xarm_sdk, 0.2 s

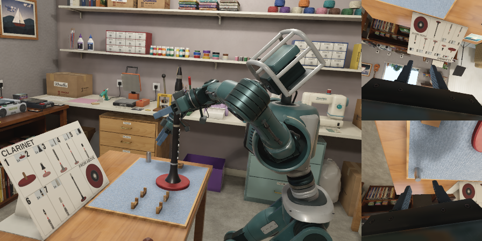R 584 -196 129, 48 19 -86, -39 92 -1, 54. L 470 188 358, 88 1 -48, 0 100 1, 45. Base. Camera 166 1173 586, 22 -95 -23, -97 -24 6
right.set_servo_cartesian([583.9, -195.7, 129.1, -179.6, 31.0, -157.0])
right.set_gripper_position(419)
left.set_servo_cartesian([469.6, 187.7, 358.2, 179.0, 61.1, 179.4])
left.set_gripper_position(344)
base.move(0.0, 0.0, 0.0)

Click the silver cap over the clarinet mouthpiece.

right.set_servo_cartesian([603.2, -202.3, 93.1, -179.5, 31.2, -157.4])
left.set_servo_cartesian([469.6, 187.8, 358.0, 179.0, 61.1, 179.4])
